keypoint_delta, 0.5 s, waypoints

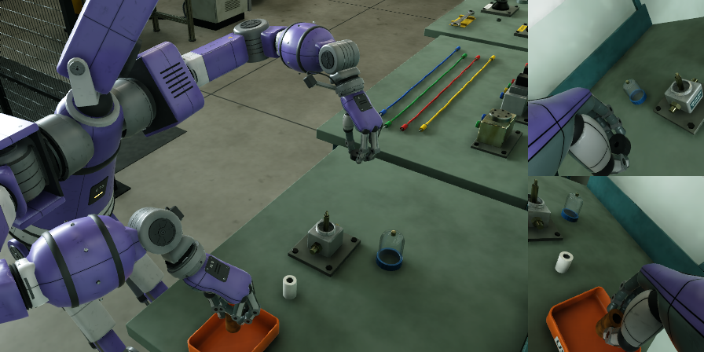R -74 697 574, 0 100 0, 99 0 -15, 19, tips 15 30 124, 24 64 126, 6 64 125, -10 43 55. L 198 628 970, 0 100 0, -53 -1 85, 23, tips 14 -26 124, 25 -64 126, 6 -65 125, -10 -43 55. Base. Camera 780, -2 58 82, 100 3 0

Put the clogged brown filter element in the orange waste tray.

R500520500514500498486500502t501511497i499494498m500494498r500500500 L501500500507499488492499513t503482496i498511496m500508497r500500500 B500500500
